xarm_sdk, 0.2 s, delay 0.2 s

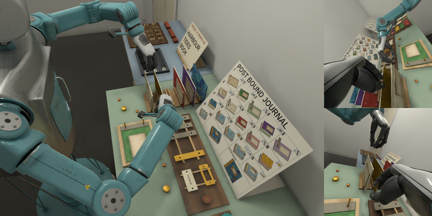R 502 -40 102, -21 40 -89, 52 82 25, 19, tips 15 29 124, 21 63 125, 4 64 125. L 493 111 208, 0 0 -100, -57 82 0, 6, tips 15 -36 125, 21 -57 125, 4 -57 125. Base. Camera 368 -622 781, 17 65 -74, 97 -25 1
right.set_servo_cartesian([502.3, -39.9, 102.3, 164.4, -22.2, 153.7])
right.set_gripper_position(166)
right.move_thumb(15.3, 29.5, 123.7)
right.move_index(21.2, 62.5, 125.2)
right.move_middle(4.3, 63.8, 125.1)
left.set_servo_cartesian([492.5, 110.8, 207.9, -179.9, 0.0, -145.6])
left.set_gripper_position(52)
left.move_thumb(14.9, -36.2, 124.5)
left.move_index(21.0, -56.7, 125.0)
left.move_middle(4.2, -57.4, 125.1)
base.move(0.0, 0.0, 0.0)

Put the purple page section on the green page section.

right.set_servo_cartesian([598.1, -33.7, 116.0, 159.9, -45.4, 130.5])
right.set_gripper_position(178)
right.move_thumb(15.4, 29.2, 124.5)
right.move_index(21.2, 64.1, 124.9)
right.move_middle(3.9, 64.5, 125.0)
left.set_gripper_position(53)
left.move_thumb(14.7, -36.2, 125.0)
left.move_index(21.5, -57.0, 124.7)
left.move_middle(4.2, -57.5, 124.8)
